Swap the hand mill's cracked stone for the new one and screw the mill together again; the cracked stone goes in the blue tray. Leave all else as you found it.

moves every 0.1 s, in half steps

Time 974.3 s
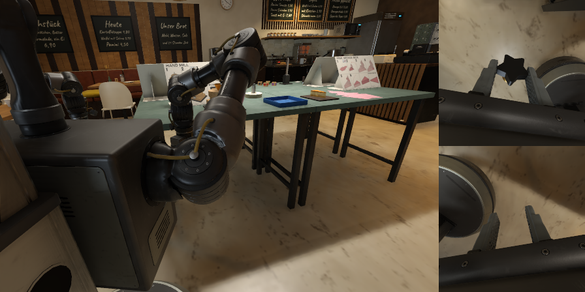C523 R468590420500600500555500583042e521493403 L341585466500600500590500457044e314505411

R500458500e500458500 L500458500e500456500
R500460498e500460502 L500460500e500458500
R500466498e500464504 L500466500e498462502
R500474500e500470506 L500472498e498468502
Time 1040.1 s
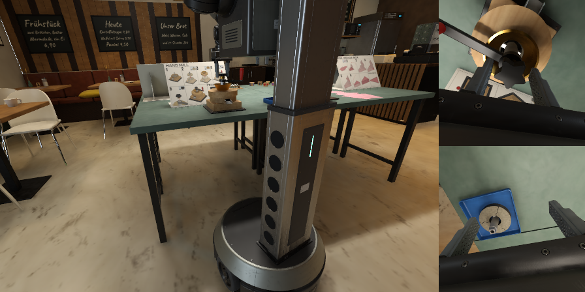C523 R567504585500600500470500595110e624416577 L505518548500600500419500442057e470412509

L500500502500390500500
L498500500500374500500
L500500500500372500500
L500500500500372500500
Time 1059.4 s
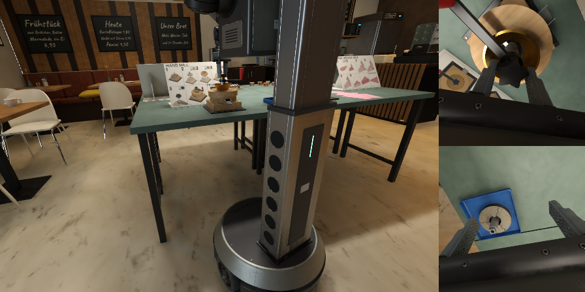C523 R567504585500600500470500595110e624416577 L505519548500600500432500427044e469414510

L498500500502578500500
L498500500502534500500
hold
hold
L498500500500500500513
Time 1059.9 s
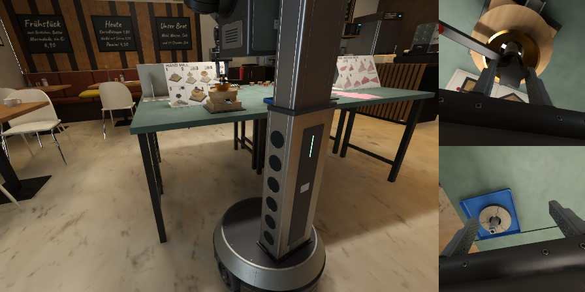C523 R567504585500600500470500595110e624416577 L505519548500600500416500445044e471412510

hold
hold
hold
L500500500500492500500
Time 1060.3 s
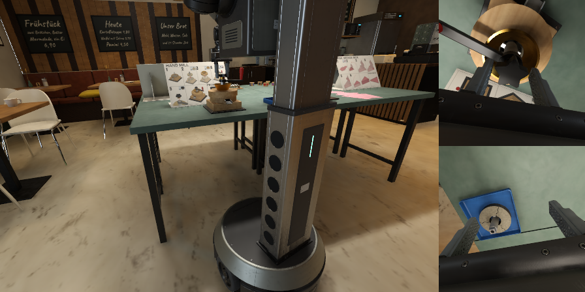C523 R567504585500600500470500595110e624416577 L504519548500600500416500445057e471412510

L502500500500454500500
L502500500502410500500
L500500500502382500500
L498500500500378498500
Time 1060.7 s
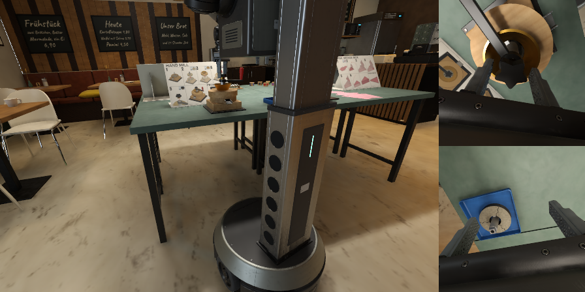C523 R567504585500600500470500595110e624416577 L505519548499600500462500407057e468415510

L500500500500376498500
L500500500500376500500
L502500498500376500500
L500500498500376500500
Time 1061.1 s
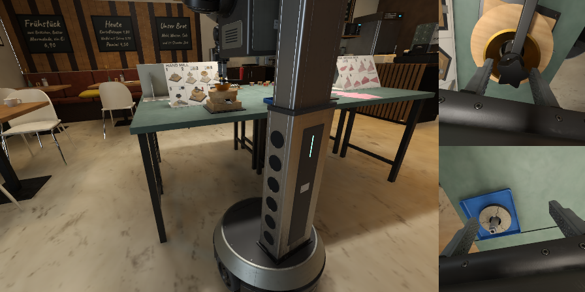C523 R567504585500600500470500595110e624416577 L505519548500600500544500410057e464421511

L500500498500378500500
L500500500500376500500
L500500500500376500500
L500500500500384500460
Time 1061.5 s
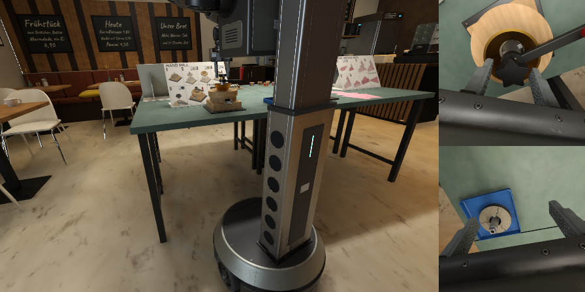C523 R567504585500600500470500595110e624416577 L505519548500600500596500473057e461427512

L500500500500424500460
L500500500500468500460
L500500500500494500460
L498500500500500500490
L498500500500500500490
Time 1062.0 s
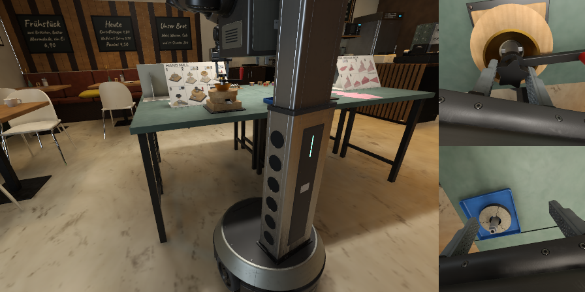C523 R567504585500600500470500595110e624416577 L505519548500600500600500497044e460430512

L498500500500508502490
L498500500500546502500e506482498
L498500500500588500500
L498500500500614502500
